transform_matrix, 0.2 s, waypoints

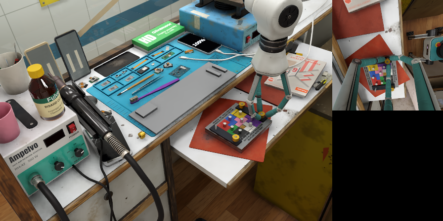R 546 -108 751, 0 0 -100, -78 62 0, 18, tips 0 -15 199, 15 5 199, -12 10 199. Base. Camera 235 498 1339, 57 -49 -65, -70 -71 -8
matrix: -0.621 -0.784 0.000 0.546 -0.784 0.621 0.000 -0.108 0.000 0.000 -1.000 0.751; gripper: 0.018; thumb: 0.000 -0.015 0.199; index: 0.015 0.005 0.199; middle: -0.012 0.010 0.199
base: 0.000 0.000 0.000

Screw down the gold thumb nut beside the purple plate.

matrix: -0.163 -0.987 -0.001 0.546 -0.987 0.163 0.001 -0.108 -0.001 0.002 -1.000 0.753; gripper: 0.021; thumb: 0.000 -0.016 0.199; index: 0.016 0.006 0.199; middle: -0.014 0.010 0.199
